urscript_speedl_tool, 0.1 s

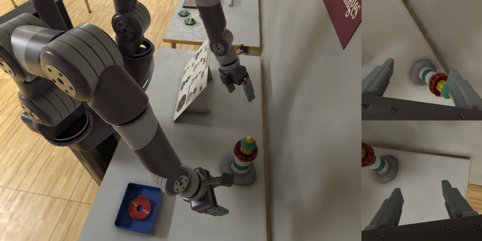R 88 632 224, 54 83 9, 15 0 -99, 68. L 212 620 618, 42 90 -12, 51 -34 -79, 94. Base. Camera 917, -2 78 62, 100 3 0

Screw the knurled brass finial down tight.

speedl(in_tool([0.000, 0.000, 0.000, 0.00, 0.00, 0.00]), a=5) # right
rq_move(70) # right
speedl(in_tool([0.026, -0.028, -0.005, -0.06, 0.09, -0.12]), a=5) # left
rq_move(0) # left
set_base([0.000, 0.000, 0.00])
